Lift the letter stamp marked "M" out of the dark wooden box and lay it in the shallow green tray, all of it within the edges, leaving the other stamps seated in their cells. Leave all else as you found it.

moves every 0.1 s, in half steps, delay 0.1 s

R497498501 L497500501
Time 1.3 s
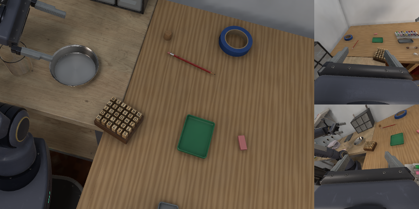C564 R515687277482533593591542503110e449653214 L458680384594532490483519403110e407642315

L504504495501502503500
L515512488501504509500
L527522478503506516500
R498500499 L539532470503508522500
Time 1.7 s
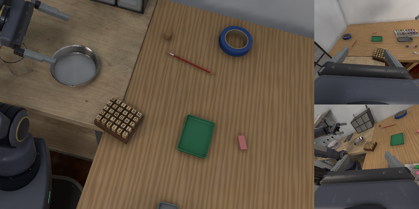C564 R515687277482533593591542503110e449653214 L460682382593536488480518404110e407643314

L548540462505510527500
L552548457504512531500
L554552456505512534500e520506482
L554552456505512534500e522504487
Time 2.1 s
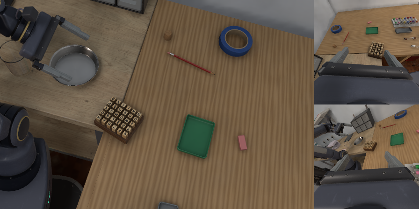C564 R515687277482533593591542503110e449653214 L472691374582555482469515406110e409644310

L556554457505512534500e522500493
L554558458505512534500e521496501
L551558459505512532500e524494509
L551560459505514532500e531494515
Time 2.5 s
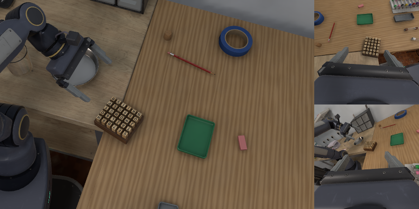C564 R515687277482533593591542503110e449653214 L485705364561576478456509411110e415644309

L545554463504512529500e535494519
L540548468503510527500e535494519
L530536477501508520500e531494515
L519526483502506513500e523496513
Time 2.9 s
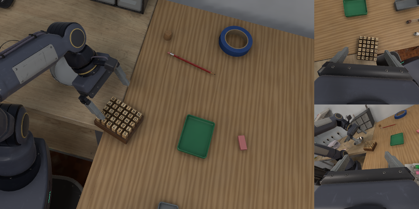C564 R515687277482533593591542503110e449653214 L494716357543587475448501414110e422643313

L510514491
hold
L499500502500500500500
hold
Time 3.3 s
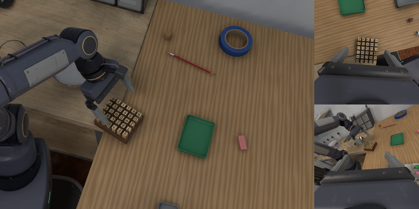C564 R515687277482533593591542503110e449653214 L496718356540588475447500415110e424642314

L498500499500500500460
L498502499500500500460
L501504498500500500460
L501510496500500500460
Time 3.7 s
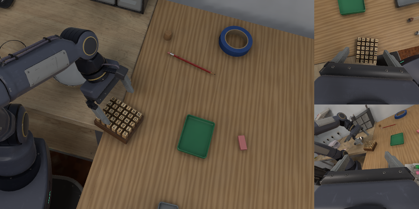C564 R515687277482532593591542503110e449653214 L496718355539588475447500415091e424642314

L502518494500500500460
L502524494500500500460
L504526495500500500460
L504526495500498500469
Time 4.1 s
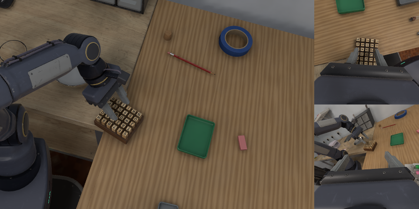C564 R515687277482533593591542503110e449653214 L497723354539589475447500415035e425642315

L502522494
L499518496
L501514498
L500508500
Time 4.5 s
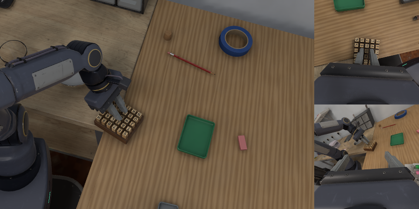C564 R515687277482533593591542503110e449653214 L498728353539589476448500415018e426641317

hold
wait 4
L496498501
hold
hold
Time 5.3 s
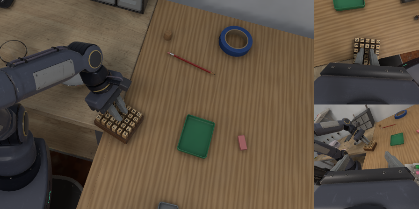C564 R515687277482532593591542503110e449653214 L498728353539589476448500415018e426641317

hold
L498506499e507500498
L498512499e510500502
L497512501
L495508502
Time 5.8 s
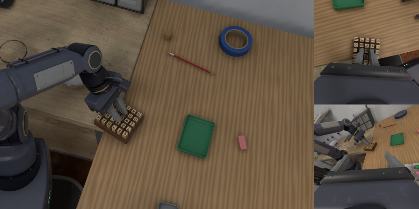C564 R515687277482532593591542503110e449653214 L498730353539589476447500415018e427641317

L492504504
L492504504
hold
L495502502500500500490
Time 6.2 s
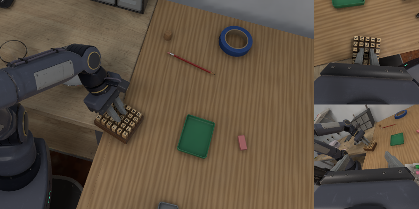C564 R515687277482532593591542503110e449653214 L497731353540588476447500415018e427641317

hold
hold
hold
L497500501
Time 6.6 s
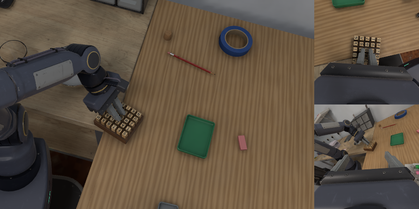C564 R515687277482532593591542503110e449653214 L497731354540588476447500415011e427641318

L497496501
L497488501
L499472502
L498460499
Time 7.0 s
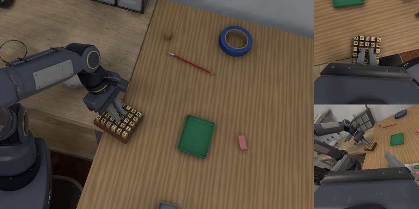C564 R515687277482532593591542503110e449653214 L497729354540589476448500415011e426641316

L498454499
L500454500
L499460502e497506486
L497468501
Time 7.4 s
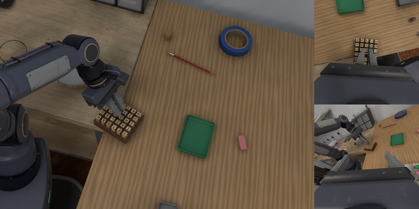C564 R515687277482532593591542503110e449653214 L497719354540589476448500415011e424643313

L498482499
hold
hold
hold
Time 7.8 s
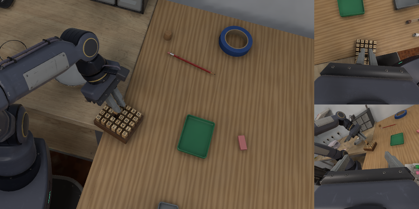C564 R515687277482532593591542503110e449653214 L497716354540589476448500415011e423643312

L513498500499496497500
L529494498498490493500
L548492496500482489500
L562494493498476487500e521508482
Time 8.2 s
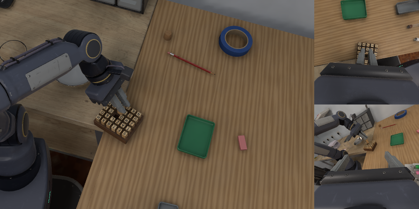C564 R515687277482533593591542503110e449653214 L503716353545587478454501411011e425643311

L576496491499472485500e532512478
L583498490497470484500e534514476
L584500490498470482500e535516474
L586502491498468482500e538520471
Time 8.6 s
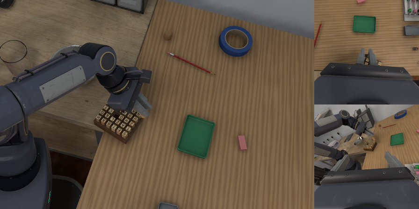C564 R515687277482533593591542503110e449653214 L520716351557581487473504404011e432646306

L586504491498468482500e541524468
L584508490498468482500e545530465
L582510492499468480500e547534464
L584514492499468480500e551540461
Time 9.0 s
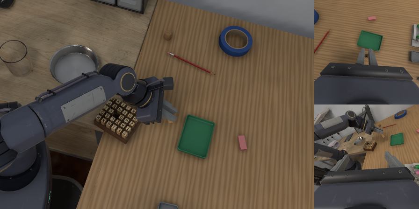C564 R515687277482533593591542503110e449653214 L536717349567574499494505400011e439650302

L582516492498470482500e552546462
L582520492498470482500e553556460
L569522493497472484500e547554464
L556524493498476487500
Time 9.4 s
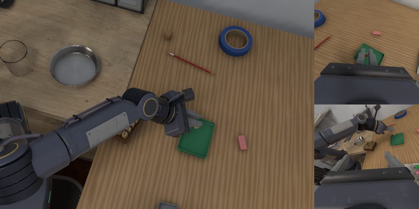C564 R515688277482532593591542503110e449653214 L555722347575565516519502402011e452663292

L540520495500482489500
L524514498498488493500
L511506500
hold
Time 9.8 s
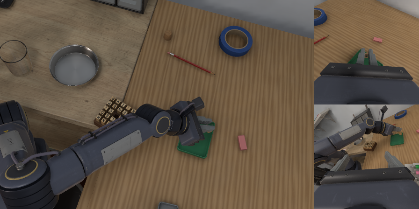C564 R515687277482532593591542503110e449653214 L562725346576561522528500404011e457669288

L497500501501500498500
hold
hold
L492512499
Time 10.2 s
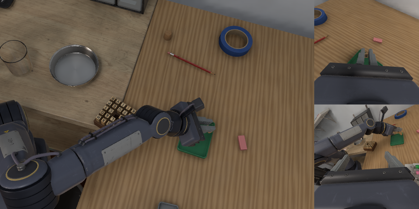C564 R515687277482532593591542503110e449653214 L562725346577560522528500404011e456668288

L484524496
L473524492499500504500
L465516491497500508500
L465514491496500511500
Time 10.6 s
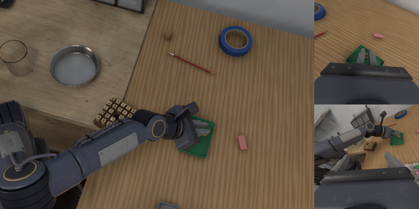C564 R515687277482532593591542503110e449653214 L558730345575562522528500404011e455668287

L469518493496500516500
L470524493496500518500
L474528495495500519500
L482528498496500518500
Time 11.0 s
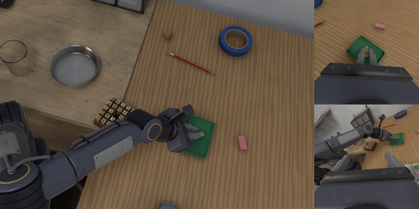C564 R515687277482532593591542503110e449653214 L551735343567572520528500404011e453668286

L487526500494500515500
hold
L496504499499500504500
hold
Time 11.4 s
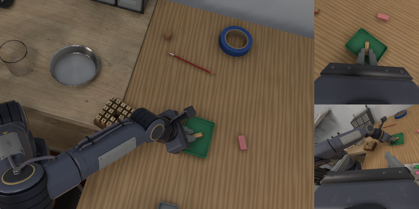C564 R515687277482532593591542503110e449653214 L550738343562576518528500404011e455669286

hold
L499500502500500500517
hold
hold
hold
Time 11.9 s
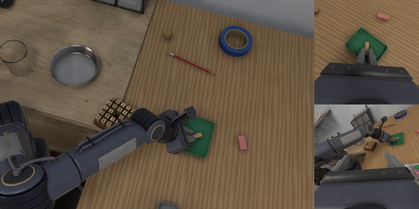C564 R515687277482532593591542503110e449653214 L549738343561577518528500404012e455669286

hold
hold
L497496501
L497488501
L496474501501500498540
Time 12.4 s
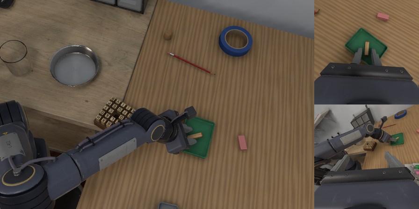C564 R515687277482532593591542503110e449653214 L549738343561577518528500404028e454669286

L494452498501500498540
L488434498500500500540
L480422497500500500534
L472420494e465488491
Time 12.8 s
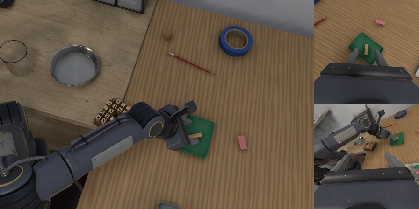C564 R515687277482532593591542503110e449653214 L548727342562576519528501404058e451668285

L470430493e469492493
L474448495e474494495
L484470498
hold
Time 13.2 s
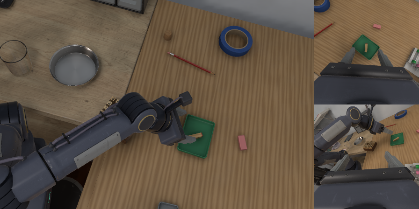C564 R515687277482532593591542503110e449653214 L542714341562576519528501404070e443665284

hold
hold
hold
hold
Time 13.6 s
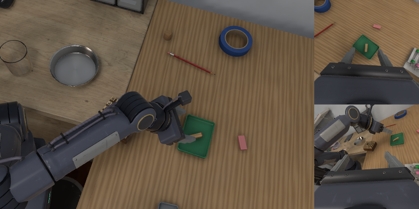C564 R515687277482532593591542503110e449653214 L542714341562576519528501404070e443665284

hold
hold
hold
hold
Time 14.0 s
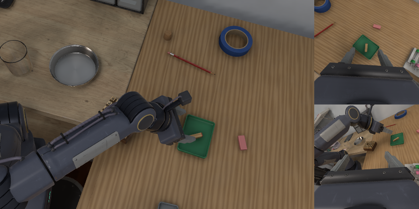C564 R515687277482532593591542503110e449653214 L542714341562576519528501404070e443665284

done
